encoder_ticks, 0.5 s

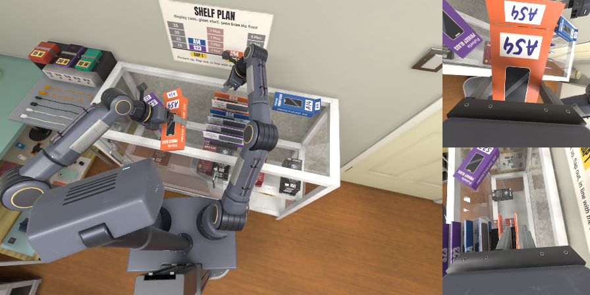R joints 3 37 7 44 5 91 -73, 605 -206 1228, 14 48 -86, 96 -28 0, 22. L joints 10 6 53 91 -5 69 34, 369 -2 1296, 19 -51 -84, -18 -86 48, 92. Torso joints 571. Base. Camera -58 -175 1949, 45 -1 -90, -3 -100 -1
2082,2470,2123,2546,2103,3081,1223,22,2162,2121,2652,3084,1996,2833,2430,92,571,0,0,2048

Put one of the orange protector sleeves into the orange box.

2064,2480,2123,2635,2095,2979,1231,22,2162,2121,2652,3084,1995,2833,2430,85,571,0,0,2048
